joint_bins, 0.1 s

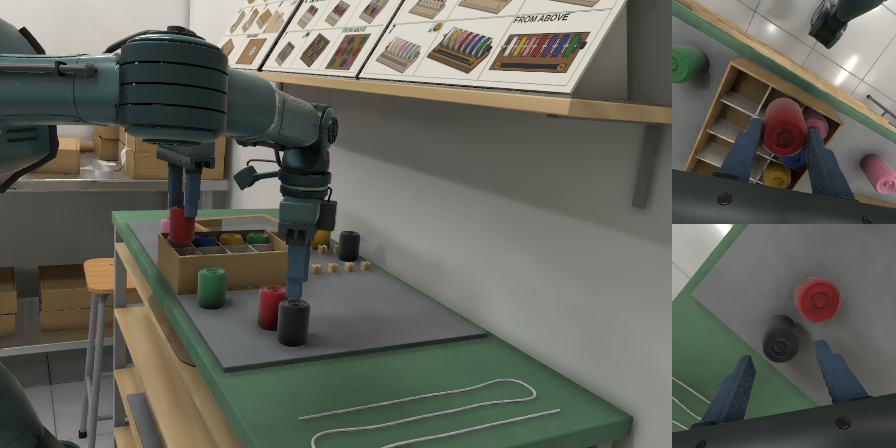R joints 97 39 -102 96 -85 81 -102, 485 -167 98, 1 2 -100, 36 93 2, 58. L joints 92 38 -87 123 -86 93 -69, 349 110 138, -1 1 -100, -44 90 1, 41. Torso joints 386. Base. Camera 274 -961 369, 30 93 -22, 95 -29 9

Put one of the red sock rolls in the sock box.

127 128 128 129 127 127 129 134 126 128 126 127 125 127 127 73 128 128 128 128
